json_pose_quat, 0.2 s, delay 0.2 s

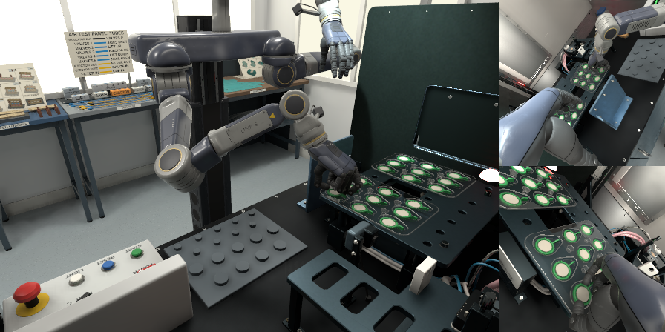R 558 -23 938, 0 0 -100, 91 41 0, 17, tips 17 24 107, 17 68 108, 6 45 63, -10 42 56, -22 42 51. L 310 212 1175, 0 0 -100, -89 47 0, 96, tips 15 12 123, 21 -106 124, 4 -106 125, -13 -107 122, -28 -104 102. Base. Camera 937 -563 1323, -72 54 -44, 60 80 0
{"right": {"position": [0.558, -0.023, 0.938], "rotation": [0.000, 0.545, 0.838, 0.000], "gripper": 0.017, "thumb": [0.017, 0.024, 0.107], "index": [0.017, 0.068, 0.108], "middle": [0.006, 0.045, 0.063], "ring": [-0.010, 0.042, 0.056], "little": [-0.022, 0.042, 0.051]}, "left": {"position": [0.310, 0.212, 1.175], "rotation": [0.001, -0.517, 0.856, 0.002], "gripper": 0.096, "thumb": [0.015, 0.012, 0.123], "index": [0.021, -0.106, 0.124], "middle": [0.004, -0.106, 0.125], "ring": [-0.013, -0.107, 0.122], "little": [-0.028, -0.104, 0.102]}, "base": [0.000, 0.000, 0.000]}

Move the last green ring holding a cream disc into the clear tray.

{"right": {"position": [0.558, -0.023, 0.942], "gripper": 0.021, "thumb": [0.017, 0.021, 0.107], "index": [0.017, 0.071, 0.108], "middle": [0.007, 0.044, 0.063], "ring": [-0.010, 0.042, 0.057], "little": [-0.021, 0.042, 0.051]}}
